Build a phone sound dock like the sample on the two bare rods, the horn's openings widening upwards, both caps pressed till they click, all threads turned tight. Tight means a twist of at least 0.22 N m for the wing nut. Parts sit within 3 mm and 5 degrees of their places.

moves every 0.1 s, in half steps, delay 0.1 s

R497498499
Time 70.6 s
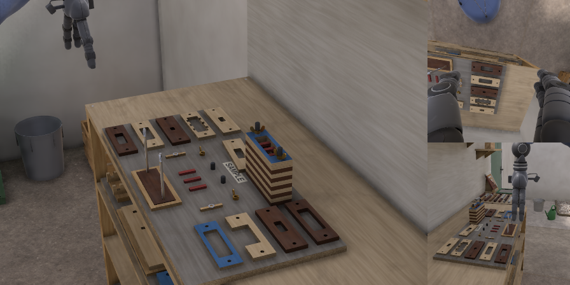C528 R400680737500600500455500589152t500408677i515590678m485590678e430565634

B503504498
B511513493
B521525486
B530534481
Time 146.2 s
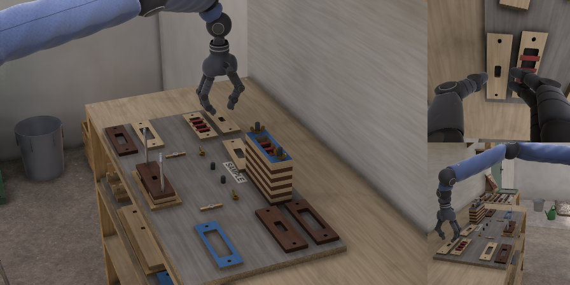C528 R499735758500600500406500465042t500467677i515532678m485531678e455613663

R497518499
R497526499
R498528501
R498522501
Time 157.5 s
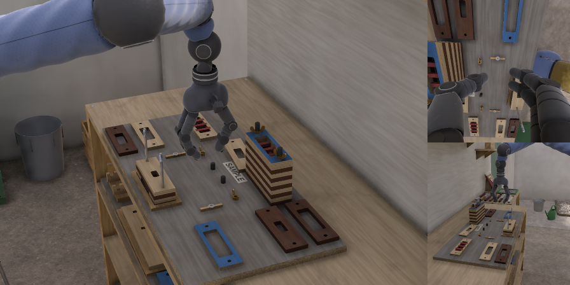C528 R495709633498600501406499465041t500467676i515531678m485532678e461587535

R583550444498500496500
R585550444
R583550444
R583550444
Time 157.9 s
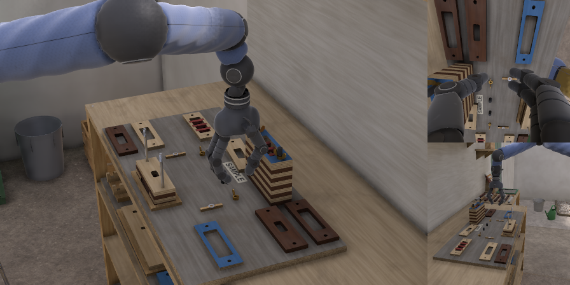C528 R513720621498600501406499465041t500467676i515531678m485532678e462594533

R584548446e510532504
R580548448e512544504
R572544453e515560500
R547544468
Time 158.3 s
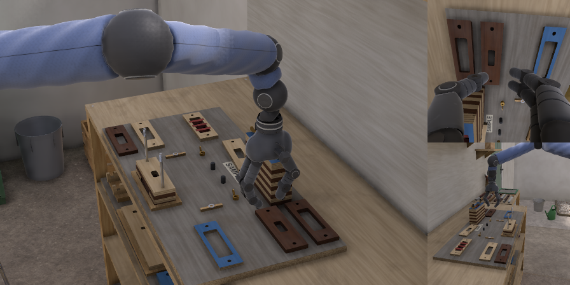C528 R530730610498600501406499465041t500467676i515531678m485532678e464602533

R522538485
R504522498
hold
hold
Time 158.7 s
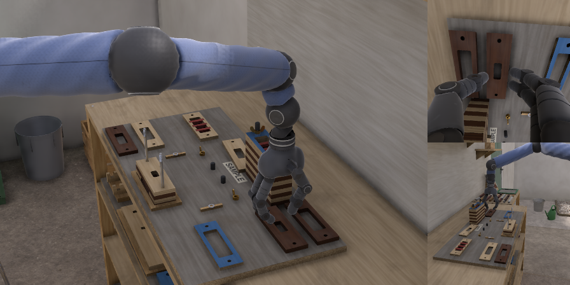C528 R533735608499600500406499465041t500467676i515531678m485532678e465606533

hold
R498512501
R498524501
R498528501
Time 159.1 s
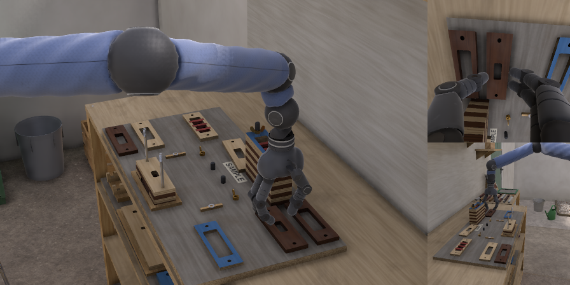C528 R533738608499600500406500465041t500467676i515531678m485532678e465607533

R498524501499500498500
R496518502
R496512502
hold
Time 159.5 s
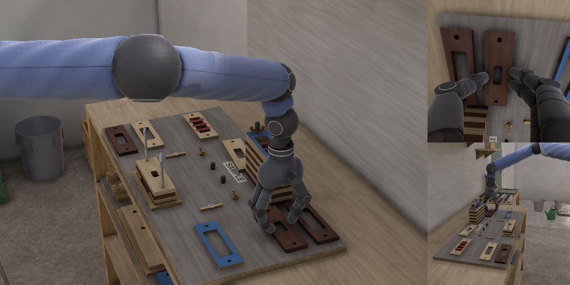C528 R533743608500600500406500465041t500467676i515531678m485532678e466610534

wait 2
Rt500503500i500496500m500496500
Rt500504500i500495500m500495500
Rm500495500
Rt500504500i500495500m500494500
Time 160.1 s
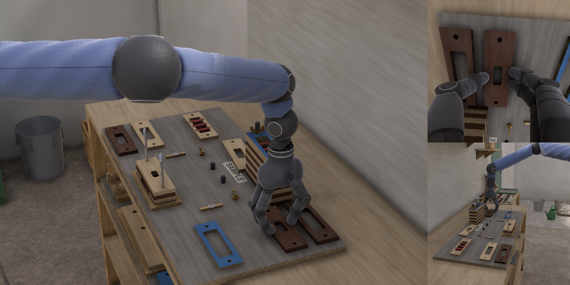C528 R533743608500600500406500465036t500470676i515529678m485529678e466610534

Rt500499500i500495500m500494500
Ri500495500
Ri500494500m500493500
Ri500499500m500494500
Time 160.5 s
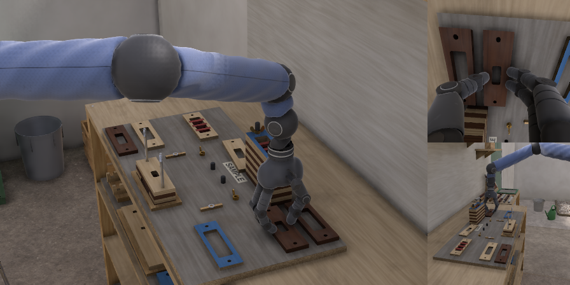C528 R533743608500600500406500465034t500468677i515524678m485524679e466610534

Rt500505499i500496499m500496499
Rt500516495i500489496m500489495
Rt500526491i500482493m500481492
Rt500529489i500479492m500479492
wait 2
R494476500
R485452500
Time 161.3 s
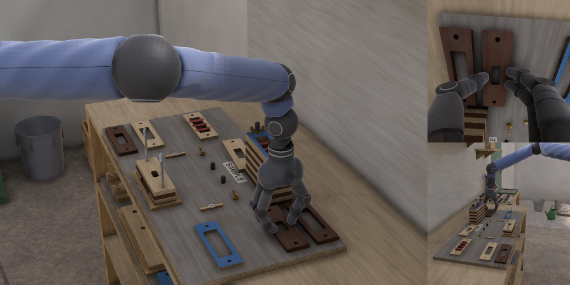C528 R533742608500600500406500465033t500468677i515524678m485524678e466609533

R457434500e482470473
R425432502e475466460
R410436517e477472466
R408444535e486478482
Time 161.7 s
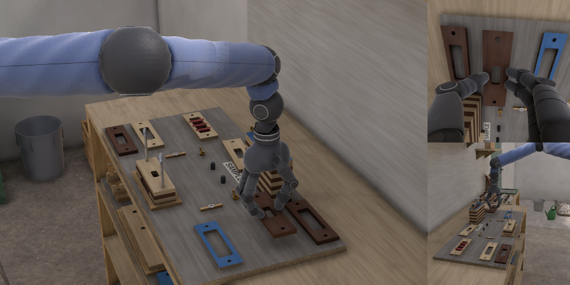C528 R521729609501600500406501465033t500468677i515524678m485524678e461602525

R412454555e497482503
R417460566e504484516
R420464574e509482529
R421464576e512482534
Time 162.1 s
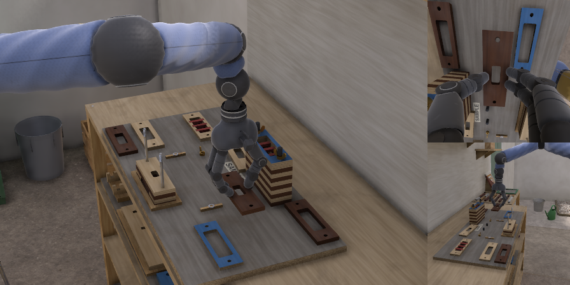C528 R504720621501600500406501465033t500468677i515524678m485524678e461598527

R421464576e513484538
R421464576501500502500e512482540
R421464576e513482542
R422464575e513480547
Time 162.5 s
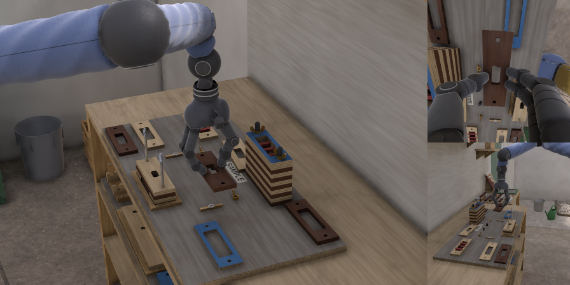C528 R488713637501600500406501465033t500468677i515524678m485524678e463593536

R422466575e514482550
R422466575e514480555
R425466571501500502500e511480554
R431468565e504464557
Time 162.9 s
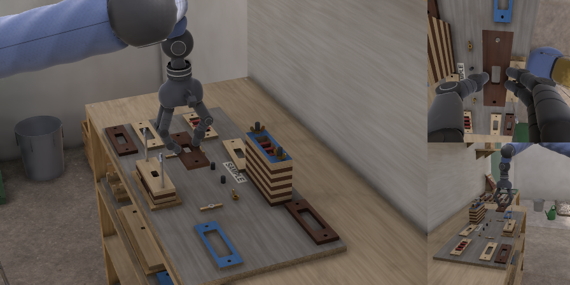C528 R472707652501600500406501465033t500468677i515524678m485524678e466587548

R445476550e496452549
R462482535e495462535
R481490516
hold
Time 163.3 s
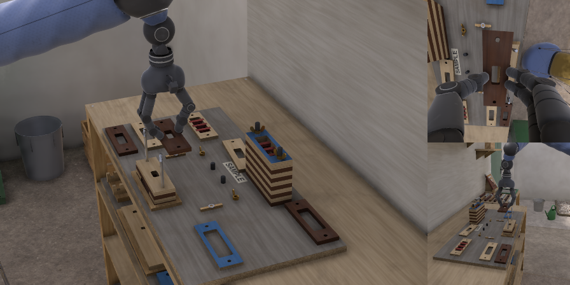C528 R464703659501600500406501465033t500468677i515524678m485524678e465579557

hold
hold
R465498504
R436500502
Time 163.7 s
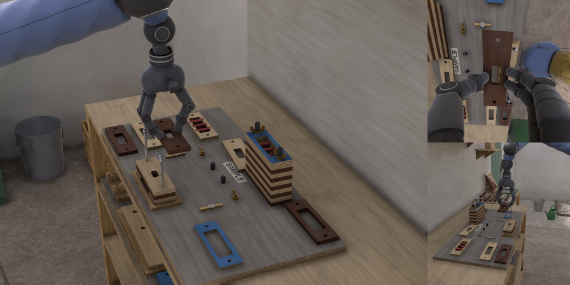C528 R462703659500600501406500465033t500468677i515524678m485524678e465580557

R438500502
R457500500
R479502502
R492504501
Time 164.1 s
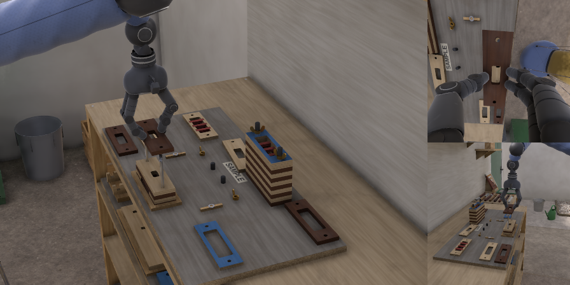C528 R453704659500600501406501465033t500468677i515524678m485524678e465580558

R496504502e501502497
R496504502
R496504502
R496506502
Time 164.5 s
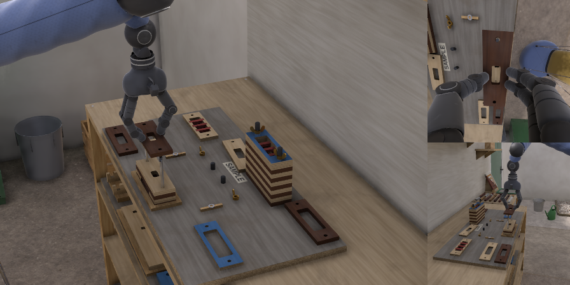C528 R453706659500600501406500465033t500468677i515524678m485524678e466580559

R498504501
hold
hold
hold
R498500501501500502500
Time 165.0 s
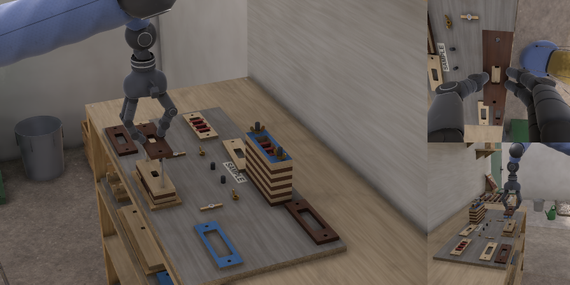C528 R453707659500600501406500465033t500468677i515524678m485524678e466581559

R500506500502500506500
R502510499503500507500
R502514499505500507500
R500518500
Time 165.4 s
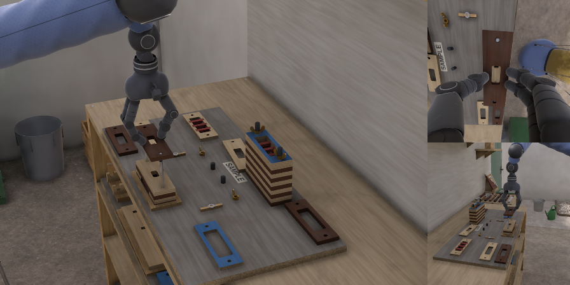C528 R453708659496600502406497465033t500468677i515524678m485524678e466584556

R498522501500500500500
R496526502497500497500
R494532502498500494500
R494548502497500493500e512522525
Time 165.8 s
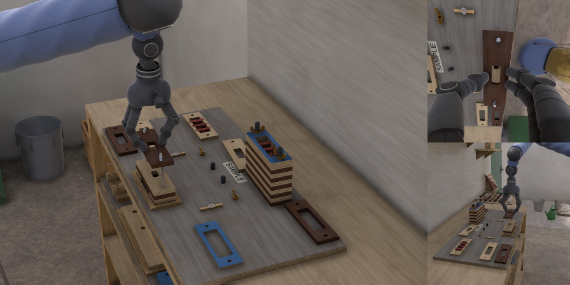C528 R453714659496600502406497465033t500468677i515524678m485524678e468588558

R494562502497500493500e514530535
R495560504498500494500
R496550502
R498532501
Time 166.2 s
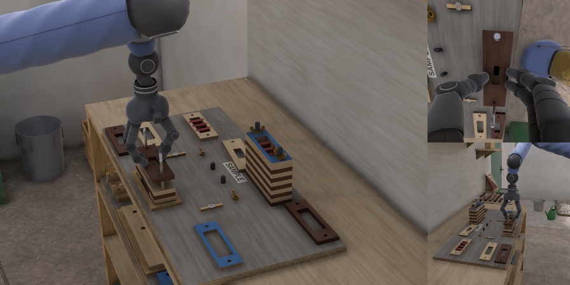C528 R453726660500600501406500465033t500468677i515524678m485524678e471594563

R497520499
R496508502
hold
R496498502
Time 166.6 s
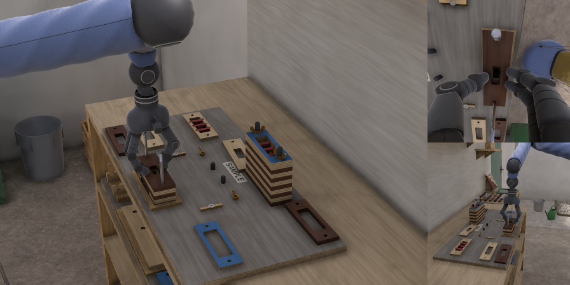C528 R453730659500600501406500465033t500468677i515524678m485524679e472596564

hold
Ri500479492
Rt500522492i500486494m500485494
Rt500509498i500498498m500498498
Rt500501500i500506500m500506500
Rt500499500i500507500m500507500
Rt500498500i500507500m500507500
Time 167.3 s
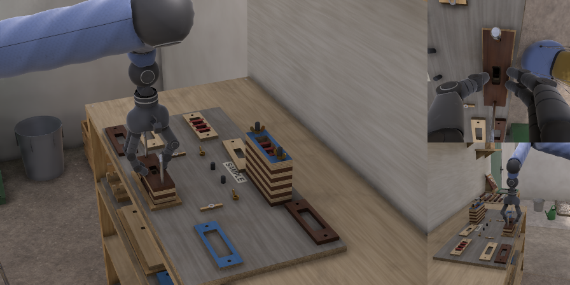C528 R453731659500600501406500465034t500469676i515527678m485527678e472596564

Rt500497500i500504500m500504500
Rt500499500i500501500m500501500
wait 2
R499494503
R507478508
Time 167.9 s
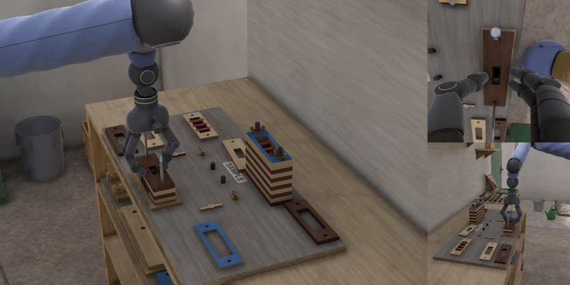C528 R453730659500600501406500465042t500467677i515532678m485531678e472596564

R520464518500502500500
R548472539e499484520
R573490557500504500500e505496543
R588500568497506499500
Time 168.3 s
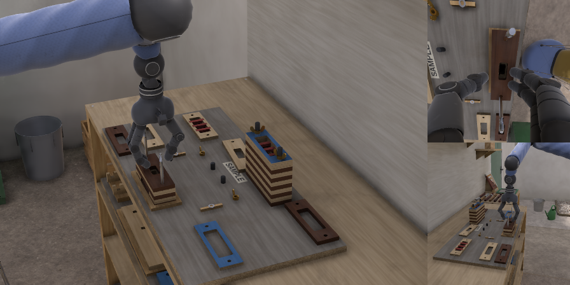C528 R460726665500600501406500466042t500467677i515531678m485531678e472593568

R593502568
R593500568499504498500
R590498567502506499500e507512560
R588498568501506497500e505510565
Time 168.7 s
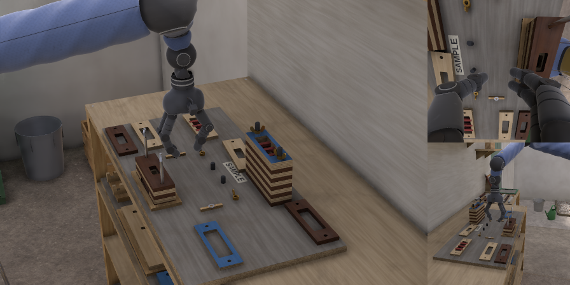C528 R480727679499600499405499469042t500467677i515531678m485531678e473595582

R590500567501504497500e504514568
R590502567501504497500e502518575
R590502567501506497500
R581512562
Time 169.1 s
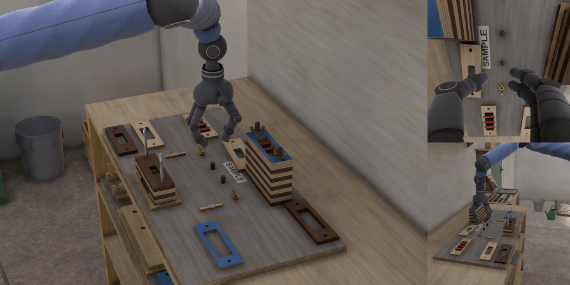C528 R499727693499600500404499473042t500467677i515531678m485531678e474598597

R569524552501504497500
R541532533
R513534512
R500522500
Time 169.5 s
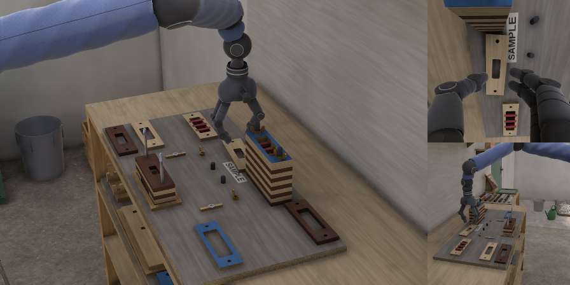C528 R511733702499600500403499475042t500467677i515531678m485531678e474604607

hold
R496500502
R496500502499500498500
hold
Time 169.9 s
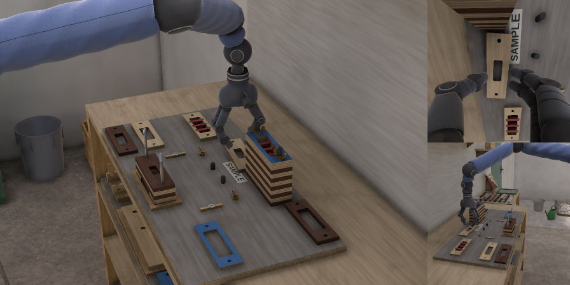C528 R511735702500600500403500475042t500467677i515531678m485531678e474605607

R498510501
R498524501
R498530501
R498526501
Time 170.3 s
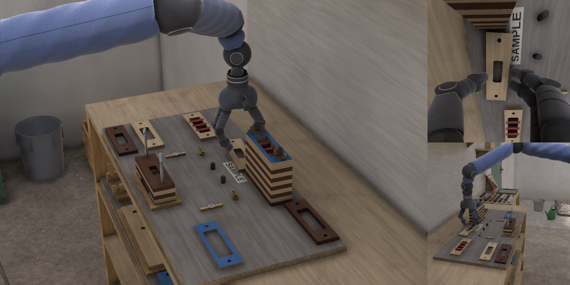C528 R511739702500600500403500475042t500467677i515531678m485531678e474608608

R496518502
R496512500
R496506502
Re499504509
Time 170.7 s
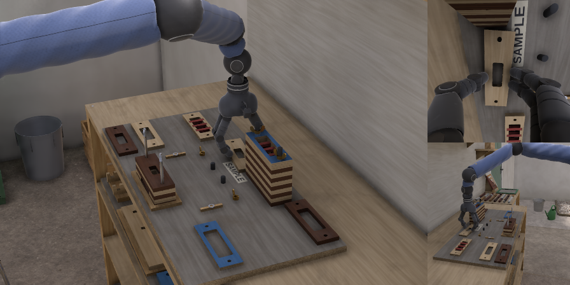C528 R511743702500600500403500475042t500467677i515531678m485531678e475610608

R498498501
hold
Rt500504500i500496500m500496500
Rm500495500
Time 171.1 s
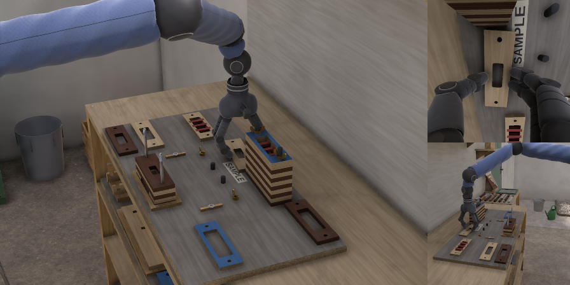C528 R512743702500600500403500475041t500468676i515531678m485531678e475609609

Rt500505500i500495500m500495500
Rt500504500i500495500m500494500
Rt500499500i500495500m500494500
Ri500495500
Ri500500499m500493500
